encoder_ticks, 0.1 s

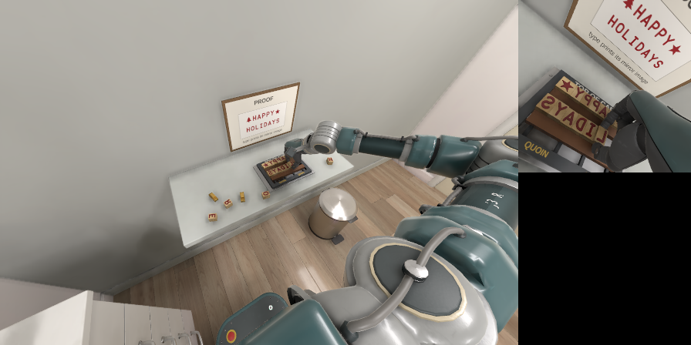R joints 70 91 -86 116 58 -45 41, 465 -380 885, 0 0 -100, 100 -4 0, 11, tips 15 28 124, 15 64 125, 6 45 62, -10 42 56, -22 42 51. Torso joints 667. Camera 118 -43 1385, 56 -31 -77, -49 -87 0
2842,3084,1071,3373,2711,1540,2518,11,15,28,124,15,64,125,6,45,62,-10,42,56,-22,42,51,667

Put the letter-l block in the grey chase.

2841,3083,1070,3372,2711,1540,2518,12,15,27,124,15,65,125,6,45,62,-10,42,56,-21,41,52,667
